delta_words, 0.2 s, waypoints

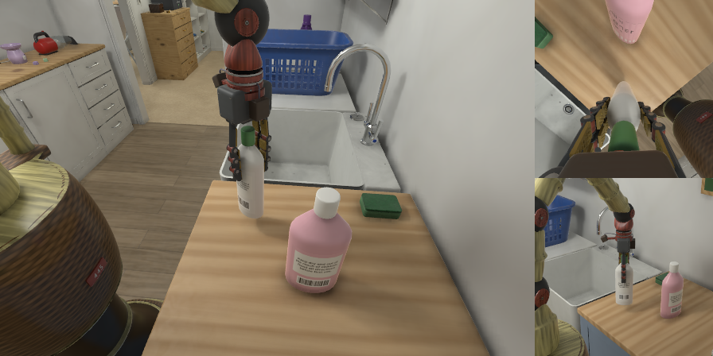R -38 337 452, 0 100 0, -72 0 -70, 52. Camera 522, 1 64 77, 100 -1 0

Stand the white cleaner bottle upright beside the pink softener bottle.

R right 5 up 1 near 1 tipaway 0 close 12
